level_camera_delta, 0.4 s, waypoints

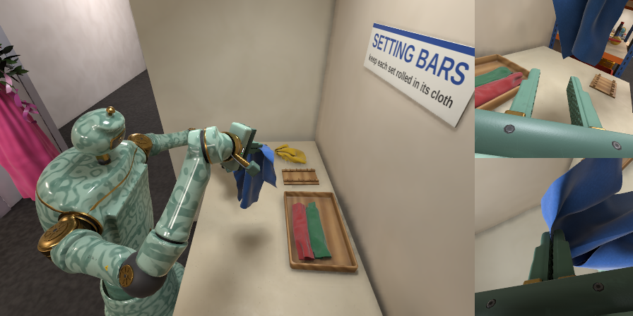R 36 354 560, 55 47 69, -37 88 -30, 2. L 6 587 719, 39 2 -92, -92 -4 -39, 34. Base. Camera 786, -3 57 82, 100 5 0

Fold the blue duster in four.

R507488501500484499498 L506493472484515491497 B500500500
